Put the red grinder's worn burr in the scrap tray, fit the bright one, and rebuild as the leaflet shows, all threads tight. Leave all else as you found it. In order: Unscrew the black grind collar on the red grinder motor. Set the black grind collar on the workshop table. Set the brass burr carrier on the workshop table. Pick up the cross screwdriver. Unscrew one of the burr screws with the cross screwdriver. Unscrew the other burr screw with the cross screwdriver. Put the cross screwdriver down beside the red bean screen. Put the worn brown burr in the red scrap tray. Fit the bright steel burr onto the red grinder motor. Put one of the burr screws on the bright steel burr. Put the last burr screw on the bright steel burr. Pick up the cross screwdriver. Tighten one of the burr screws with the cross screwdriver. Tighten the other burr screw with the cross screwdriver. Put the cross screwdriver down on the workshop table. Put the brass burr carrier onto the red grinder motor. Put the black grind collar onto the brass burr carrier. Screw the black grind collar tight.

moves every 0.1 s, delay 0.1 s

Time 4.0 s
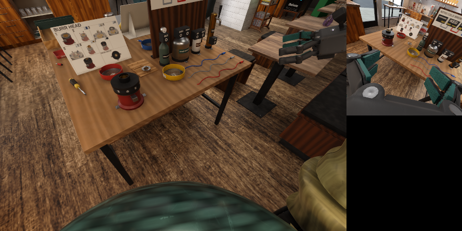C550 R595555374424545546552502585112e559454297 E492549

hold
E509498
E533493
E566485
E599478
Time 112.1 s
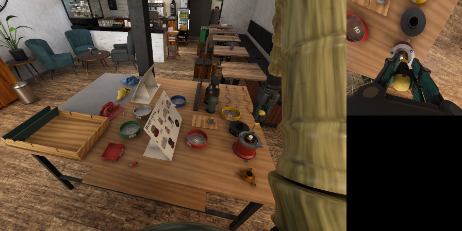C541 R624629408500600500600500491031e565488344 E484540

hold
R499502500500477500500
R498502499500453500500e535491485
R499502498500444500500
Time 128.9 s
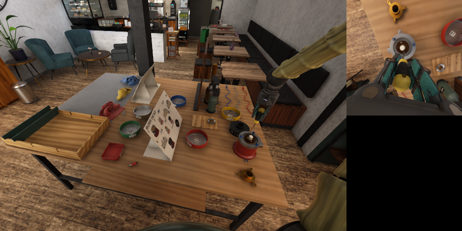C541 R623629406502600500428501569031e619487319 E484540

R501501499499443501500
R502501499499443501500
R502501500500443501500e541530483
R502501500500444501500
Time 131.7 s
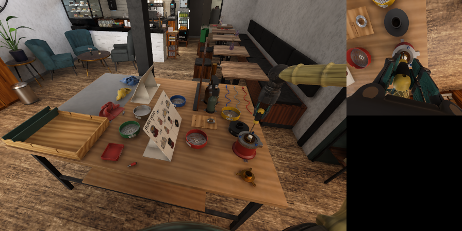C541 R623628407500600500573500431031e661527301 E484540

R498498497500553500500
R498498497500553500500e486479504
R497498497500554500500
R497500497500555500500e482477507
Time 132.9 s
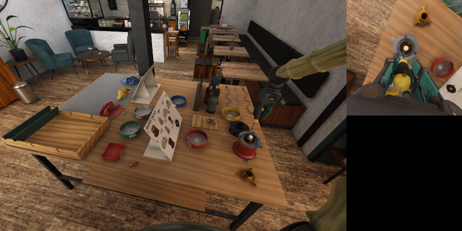C541 R623627406500600500401500511031e632493313 E484540

R496498501500556500500e459482519
R496498501500555500500e460485518
R498499501500555500500e460488518
R500500502500555500500
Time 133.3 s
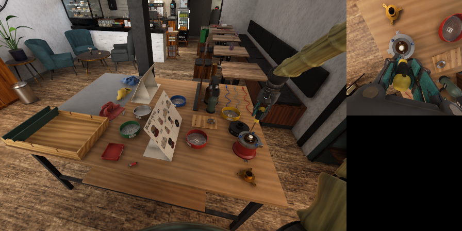C541 R623627406500600500442500582031e614485320 E484540

R500500502500556500500e458493519
R499499502500556500500
R499499501500555500500
R500499500500555500500e460501519
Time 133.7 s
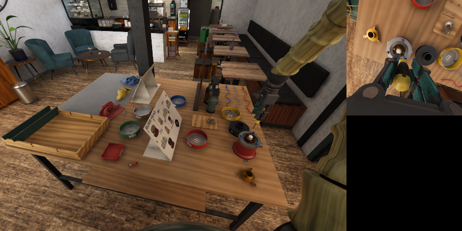C541 R623627407500600500523500597031e596482328 E484540

R502499501500555499500
R503499501500555499500e461505519
R502500500500556500500
R502500499500556500500
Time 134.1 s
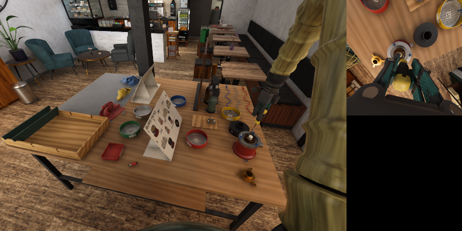C541 R624627408500600500588500548031e578483336 E484540

R501500500500541500500
R499501500500518499500
R500504499
R501506499
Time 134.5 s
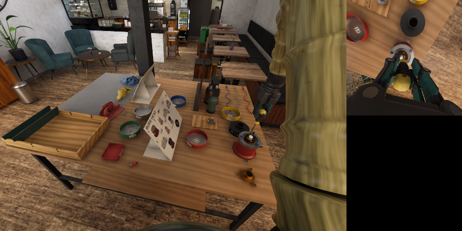C541 R624628408500600500600500491031e566487342 E484540

R500505500
hold
hold
hold
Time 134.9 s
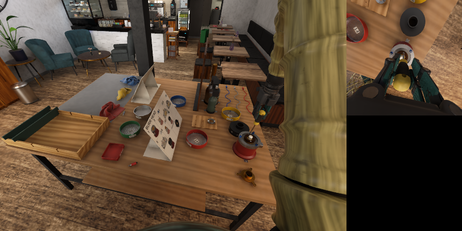C541 R624629408500600500600500491031e566488343 E484540

R500503499500496501500
R499502500500476501500e522495491
R498502500500455500500
R499502499500445500500
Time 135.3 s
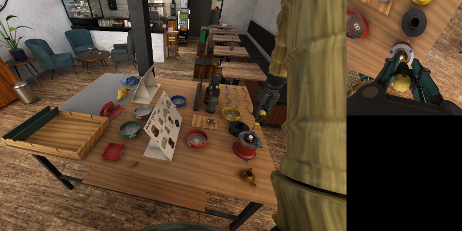C541 R624629408501600500600499506031e569487342 E484540

R498502499500443501500e547493480
R498502499500443501500
R498502499500443501500
R498502499500444502500
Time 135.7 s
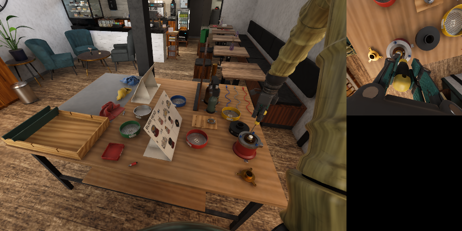C541 R623629408502600499563500578031e585483335 E484540

R498502498500443502500e551503478
R498502497500443502500
R499502497500443502500
R499502497500443502500e551512478
